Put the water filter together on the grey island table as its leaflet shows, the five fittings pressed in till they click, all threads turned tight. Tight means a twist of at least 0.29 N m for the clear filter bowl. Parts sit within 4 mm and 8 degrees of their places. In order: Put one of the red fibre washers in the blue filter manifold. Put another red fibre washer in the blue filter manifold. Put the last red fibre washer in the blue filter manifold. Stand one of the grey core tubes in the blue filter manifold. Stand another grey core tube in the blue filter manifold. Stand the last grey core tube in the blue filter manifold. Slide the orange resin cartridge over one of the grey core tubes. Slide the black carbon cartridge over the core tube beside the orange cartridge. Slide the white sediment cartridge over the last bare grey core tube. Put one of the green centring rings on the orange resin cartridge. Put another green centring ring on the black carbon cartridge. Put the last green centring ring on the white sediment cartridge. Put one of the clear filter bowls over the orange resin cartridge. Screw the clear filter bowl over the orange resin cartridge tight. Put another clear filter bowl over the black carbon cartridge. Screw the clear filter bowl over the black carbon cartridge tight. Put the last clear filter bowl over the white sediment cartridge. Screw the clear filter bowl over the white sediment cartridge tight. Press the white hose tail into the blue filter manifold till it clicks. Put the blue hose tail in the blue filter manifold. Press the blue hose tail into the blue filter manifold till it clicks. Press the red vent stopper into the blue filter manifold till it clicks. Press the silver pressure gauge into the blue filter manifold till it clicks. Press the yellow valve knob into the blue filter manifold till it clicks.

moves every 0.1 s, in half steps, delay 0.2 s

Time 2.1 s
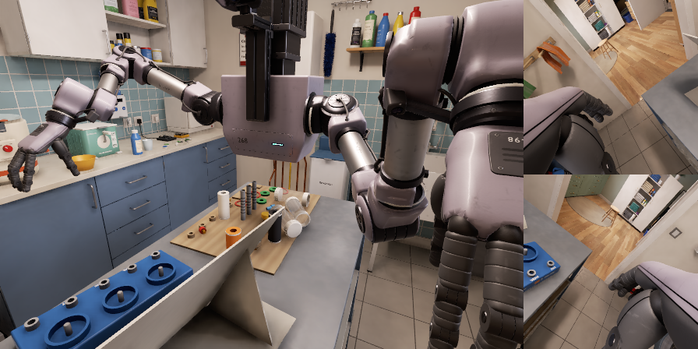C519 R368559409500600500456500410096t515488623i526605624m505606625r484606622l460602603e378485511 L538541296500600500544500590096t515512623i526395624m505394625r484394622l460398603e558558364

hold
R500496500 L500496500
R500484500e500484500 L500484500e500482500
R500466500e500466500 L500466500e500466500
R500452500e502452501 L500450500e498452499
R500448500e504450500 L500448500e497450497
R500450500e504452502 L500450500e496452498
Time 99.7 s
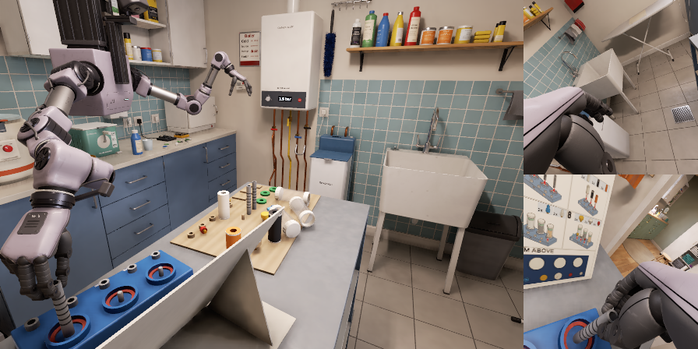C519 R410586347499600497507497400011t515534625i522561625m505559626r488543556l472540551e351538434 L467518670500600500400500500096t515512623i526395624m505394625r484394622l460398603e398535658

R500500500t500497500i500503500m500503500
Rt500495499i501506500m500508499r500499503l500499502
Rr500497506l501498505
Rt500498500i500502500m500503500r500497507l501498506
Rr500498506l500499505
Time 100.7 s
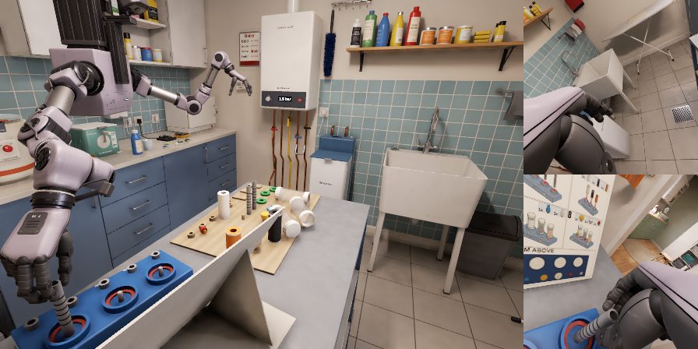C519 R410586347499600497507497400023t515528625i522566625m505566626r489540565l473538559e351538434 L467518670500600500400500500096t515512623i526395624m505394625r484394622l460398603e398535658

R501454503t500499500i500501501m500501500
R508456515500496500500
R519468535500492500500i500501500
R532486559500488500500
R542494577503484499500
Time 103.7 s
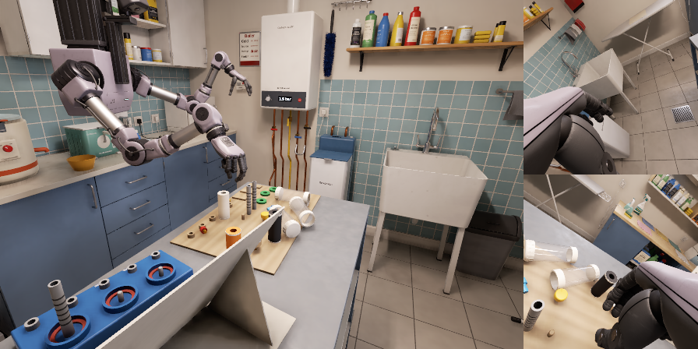C519 R478576468500600499583499444024t515527625i522567625m505566626r489540566l473538559e386563496 L467518670500600500400500499096t515512623i526395624m505394625r484394622l460398603e398535658

R531534556500488500500
R518528533500492500500
R508516512
R501508503
hold
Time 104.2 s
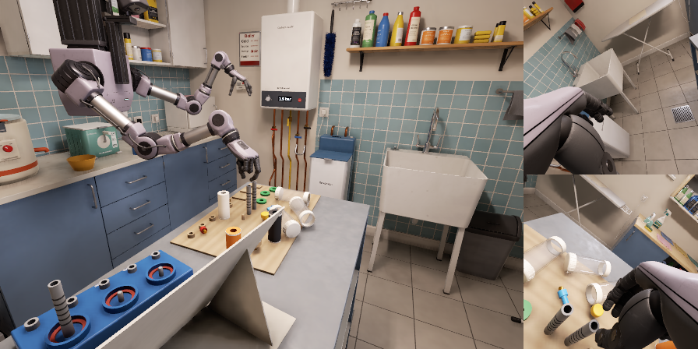C519 R488583485500600499589500455024t515527625i522567625m505566626r489540566l473538559e390561508 L467518670500600500400500499096t515512623i526395624m505394625r484394622l460398603e398535658

R500502500
hold
R500500500
hold
R500500500
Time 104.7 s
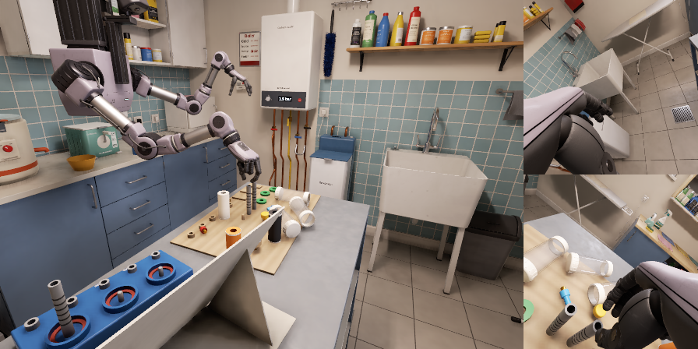C519 R488584485500600499590500455024t515527625i522567625m505566626r489540566l473538559e390561508 L467518670500600500400500500096t515512623i526395624m505394625r484394622l460398603e398535658

R500508500
R500518500503500499500
R500530500
R500536500
R500534500
R500526500t500503500i500499500m500498500
R500518500t500506500i500495500m500494500
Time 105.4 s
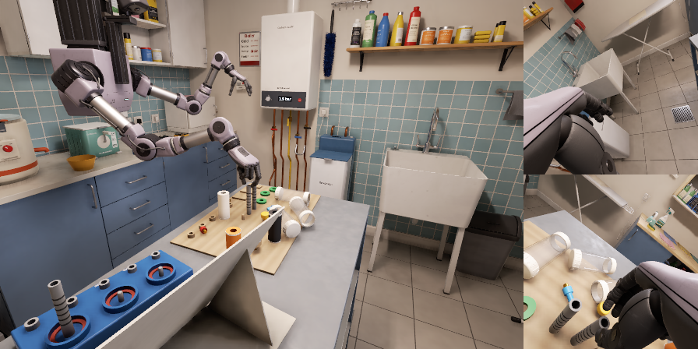C519 R488590485500600500590500456024t515527625i522567625m505566626r489540566l473538559e389562508 L467518670500600500400500499096t515512623i526395624m505394625r484394622l460398603e398535658

R500510500
R500506500500498500500t500505500i500495500m500494500
Rt500505500i500495500m500494500
Rt499500500i500495500m500499500
Ri500495500m500500499
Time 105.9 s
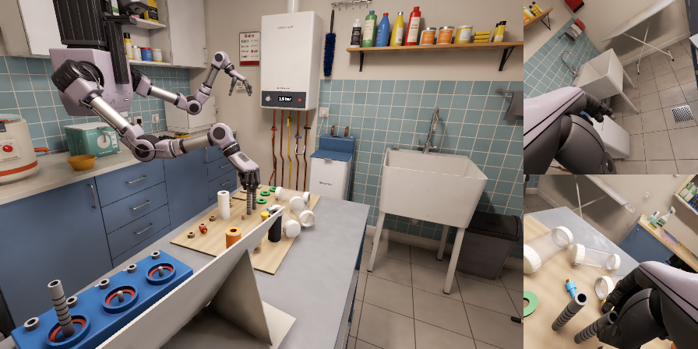C519 R488594485500600500590500456014t515533625i522562625m505561626r489540566l473538559e388563508 L467518670500600500400500499096t515512623i526395624m505394625r484394622l460398603e398535658

Rt500507498i500498499m500496498
Rt502517495i500496498m500492497r500500498l500500498
R500498500r500500497
R500486500t502516495i500494498m500491497l500500497
R500470500t502516495i499493498m500490496r500500497
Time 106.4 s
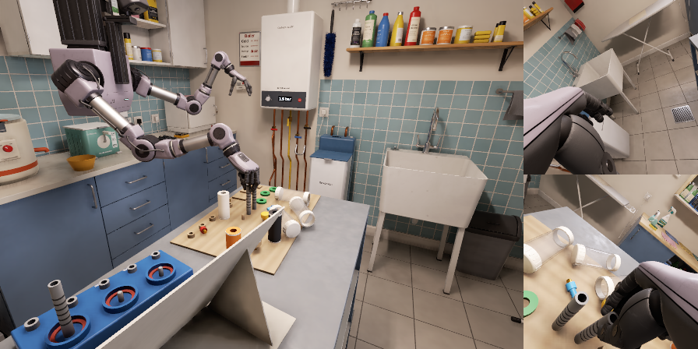C519 R488594485500600500590500456011t515533625i521559625m505559626r489540565l473538559e388563508 L467518670500600500400500500096t515512623i526395624m505394625r484394622l460398603e398535658

R497444492500502500500r500500497l500500498
R489426482500504500500t502517494i499493497l500500498
R478426457500508500500t502518493i499492497m500490495r500500497l500500498
R465442433499512502500t502520493i499491497m500488495l500501498
R454464415501516503500t502522492i499490497m500487494r500501497l500501498
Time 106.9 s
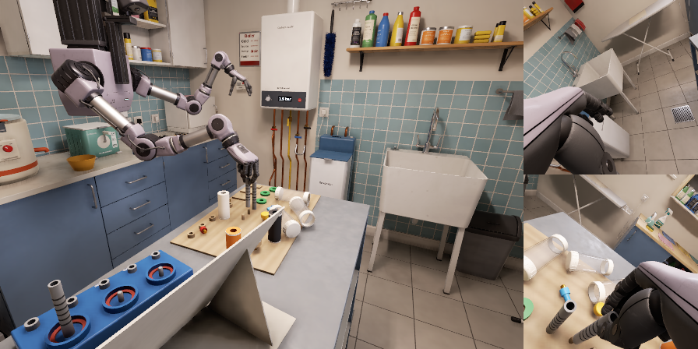C519 R487584483501600500589500455009t516534625i521558625m505559626r489540561l473538555e389562507 L467518670500600500400500500096t515512623i526395624m505394625r484394622l460398603e398535658

R447484405500518500500l500501498
R446498402500520500500l500501498
R447500400499520502500r500501499
R447500400499518502500
R447502400500518500500
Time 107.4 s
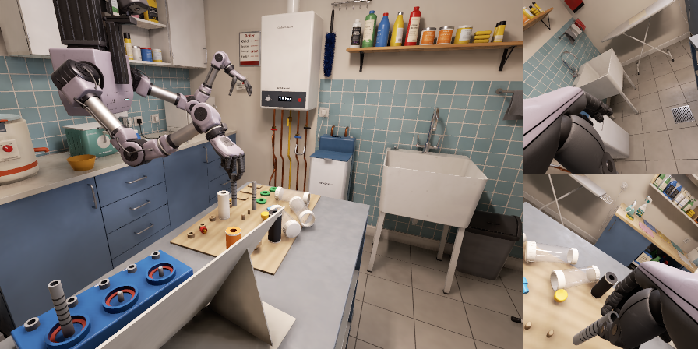C519 R475576462501600500582500442008t516535624i521558625m505559626r488541557l472539552e384564491 L467518670500600500400500500096t515512623i526395624m505394625r484394622l460398603e398535658

R445500400500520500500i499492497r500501499l500501499
R447498400500520500500
R448500403500518500500
R446500402500518500500
R444500401500520500500
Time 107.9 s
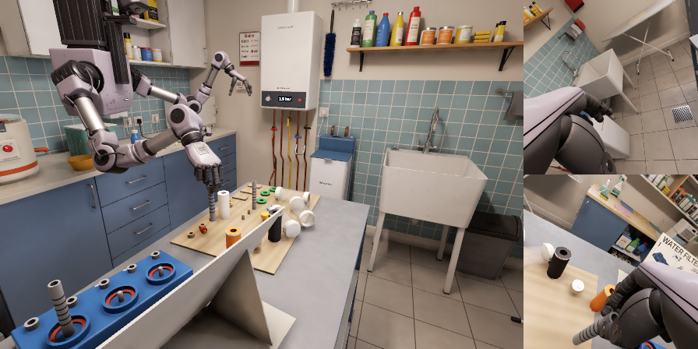C519 R461576436500600500570500429008t516535624i521557625m505559626r488542556l472540551e372564468 L467518670500600500400500500096t515512623i526395624m505394625r484394622l460398603e398535658

R445500400500520500500
R448500403500518500500
R446500402499518502500
R445500400500520500500
R447498400500520500500
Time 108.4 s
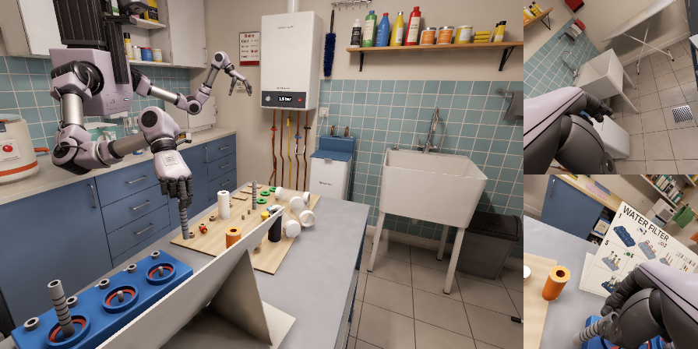C519 R447576410501600500557500418008t516535624i521557625m505559626r488543556l472541551e356555447 L467518670500600500400500500096t515512623i526395624m505394625r484394622l460398603e398535658

R446498402500520500500t501521492m500486493
R445500400498520499500
R446500402498518499500
R451500411500516500500
R463502432500514500500
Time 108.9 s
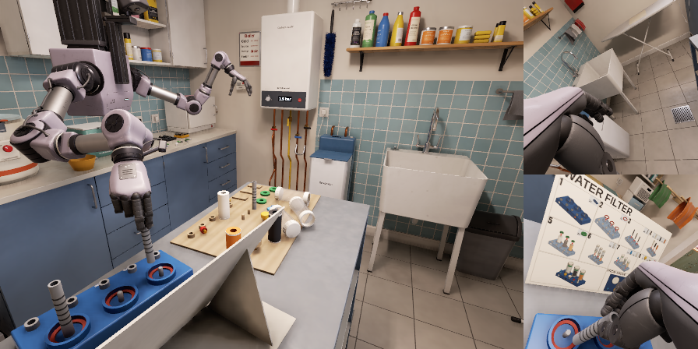C519 R433576384500600500542500409008t516535624i521557625m505559626r488543556l472541551e344540433 L467518670500600500400500500096t515512623i526395624m505394625r484394622l460398603e398535658

R475508453498510499500
R487512476
R495512491
R500510500
R501508503
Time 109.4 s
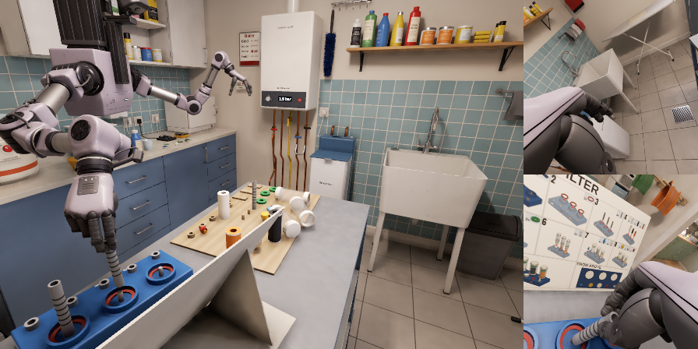C519 R424577368501600500532500405008t516535624i521557625m505559626r488543556l472541551e342534430 L467518670500600500400500499096t515512623i526395624m505394625r484394622l460398603e398535658

R500504500t500520492
hold
hold
hold
R502500501499500502500
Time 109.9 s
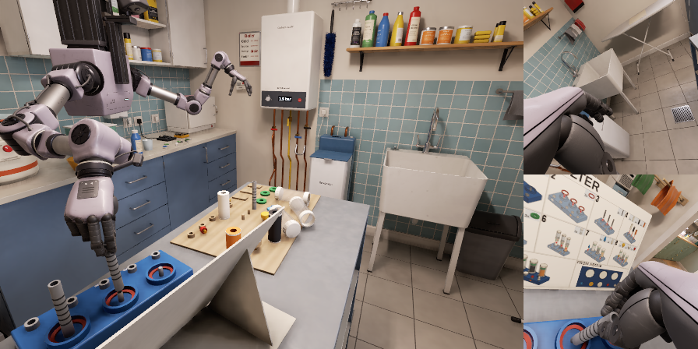C519 R424579368501600500532500405008t516535624i521557625m505559626r488543556l472541551e342535430 L467518670500600500400500499096t515512623i526395624m505394625r484394622l460398603e398535658

R502502501
R504502502497500503500
R506502501494500504500
R508504502494500504500
R504506502496500505500
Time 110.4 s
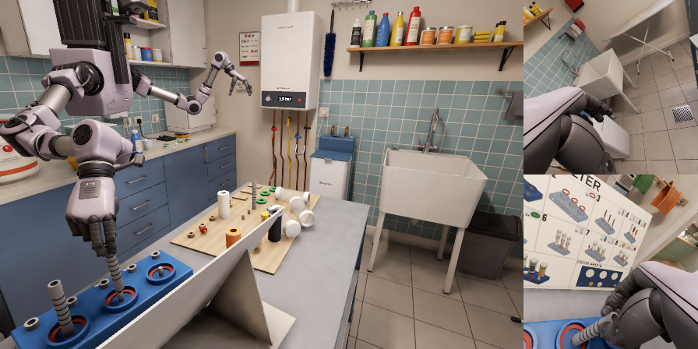C519 R424579368499600499532499405008t515535624i521557625m505559626r488543556l472541551e343537431 L467518670500600500400500500096t515512623i526395624m505394625r484394622l460398603e398535658

R500506500497500503500
R500506500
R501508498i500493497m500485492
R502510501
R502510501
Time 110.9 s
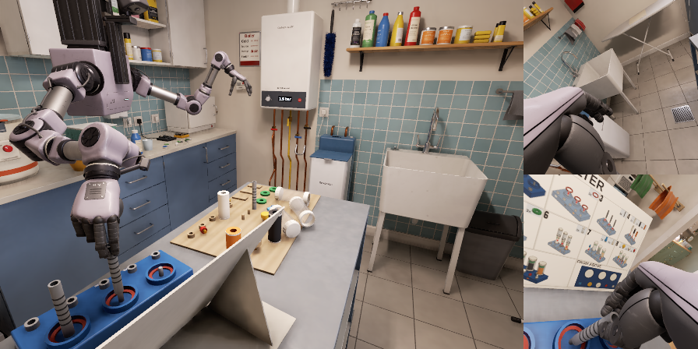C519 R425580368497600495532496405008t515535624i521557625m505559626r488543556l472541551e346540433 L467518670500600500400500500096t515512623i526395624m505394625r484394622l460398603e398535658

R500510500
R500512500
R500512500
R500510500
R500510500
